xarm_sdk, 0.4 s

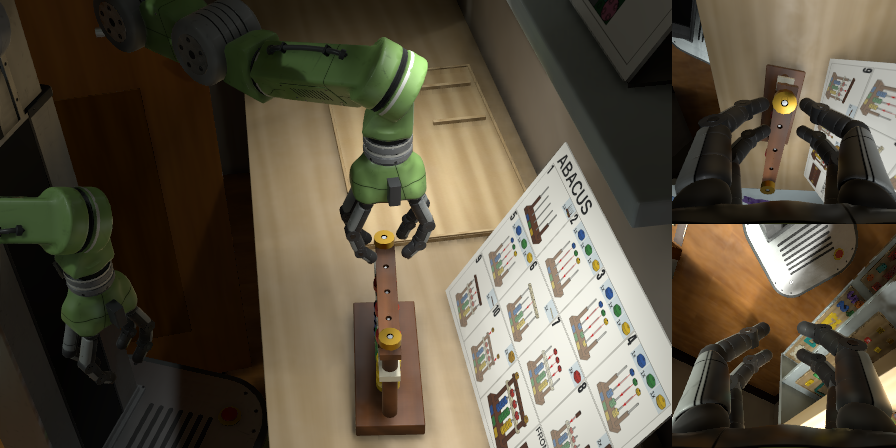R 168 -186 42, 0 0 -100, 46 89 0, 30, tips 18 -23 146, 18 23 147, -18 23 147, -18 -23 147. L 507 -11 180, -1 0 -100, 90 43 -1, 33, tips 19 24 147, 18 -24 147, -18 -24 147, -18 24 146. Base. Camera 721 -855 982, -24 71 -66, 96 29 -4
right.set_servo_cartesian([167.7, -185.6, 42.3, -180.0, 0.0, 152.8])
right.set_gripper_position(200)
right.move_thumb(18.4, -22.9, 146.4)
right.move_index(18.4, 22.7, 146.7)
right.move_middle(-18.4, 22.7, 146.7)
right.move_ring(-18.4, -22.8, 146.7)
left.set_servo_cartesian([507.3, -11.0, 179.8, -179.6, -0.2, 115.3])
left.set_gripper_position(221)
left.move_thumb(18.7, 24.4, 146.6)
left.move_index(18.4, -24.5, 146.6)
left.move_middle(-18.4, -23.9, 146.7)
left.move_ring(-18.4, 23.8, 146.4)
base.move(0.0, 0.0, 0.0)

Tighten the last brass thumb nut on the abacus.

right.set_servo_cartesian([168.0, -185.7, 42.2, -180.0, 0.0, 152.9])
right.set_gripper_position(203)
right.move_thumb(18.4, -23.4, 146.7)
right.move_index(18.4, 23.4, 146.9)
right.move_middle(-18.4, 23.4, 146.9)
right.move_ring(-18.4, -23.4, 146.9)
left.set_servo_cartesian([517.3, 0.0, 178.0, -179.9, -0.1, 163.1])
left.set_gripper_position(219)
left.move_thumb(18.7, 24.2, 146.6)
left.move_index(18.4, -24.7, 146.5)
left.move_middle(-18.4, -23.9, 146.9)
left.move_ring(-18.4, 24.0, 146.6)
